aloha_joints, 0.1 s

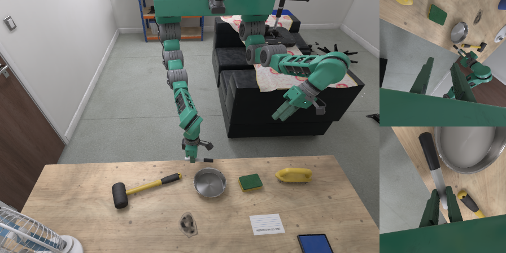R joints -9 41 28 33 140 121 65, 658 -126 72, 8 3 -100, 99 -13 7, 17. L joints 7 61 41 16 146 154 140, 648 204 331, 5 -48 -88, 30 -83 47, 40. Torso joints 327. Base. Camera 1216 -149 908, -68 1 -73, 3 100 -1
[0.130, 1.060, 0.718, 0.282, 2.555, 2.693, 2.439, 0.39, -0.159, 0.722, 0.496, 0.573, 2.438, 2.113, 1.139, 0.16, 0.327, 0.000, 0.000, 0.000]

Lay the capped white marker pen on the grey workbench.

[0.129, 1.061, 0.717, 0.280, 2.554, 2.694, 2.438, 0.39, -0.157, 0.836, 0.357, 0.466, 2.465, 2.028, 1.118, 0.00, 0.327, 0.000, 0.000, 0.000]
